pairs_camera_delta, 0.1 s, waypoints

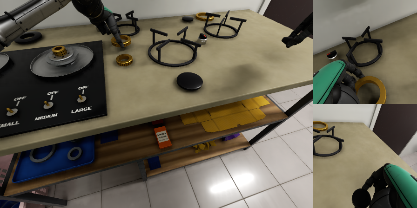R 398 -191 404, -29 45 85, 56 -64 53, 22, tips 15 20 125, 15 69 125, 6 45 63, -10 43 55, -22 42 51. L -140 -252 535, 32 53 78, 27 74 -61, 47, tips 14 -4 124, 14 -89 125, 6 -45 63, -10 -42 56, -22 -42 51. Base. Camera 287, 1 -64 -77

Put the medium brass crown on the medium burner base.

R: position x=-77 y=-9 z=+7 rotation rx=-0.2 ry=-4.2 rz=-5.2 grip=-15 thumb thumb_x=+1 thumb_y=+11 thumb_z=-1 index index_x=+1 index_y=-10 index_z=-2 middle middle_x=+0 middle_y=+0 middle_z=+0 ring ring_x=+0 ring_y=+0 ring_z=+0 little little_x=+1 little_y=+0 little_z=+0 | L: position x=-18 y=-29 z=-51 rotation rx=+0.2 ry=-0.6 rz=-0.2 grip=-15 thumb thumb_x=+1 thumb_y=-24 thumb_z=-2 index index_x=+2 index_y=+22 index_z=-2 middle middle_x=+0 middle_y=+0 middle_z=+0 ring ring_x=+0 ring_y=+0 ring_z=+0 little little_x=+1 little_y=+1 little_z=+1 | base forward=+0 left=+0 turn_left=+0.0
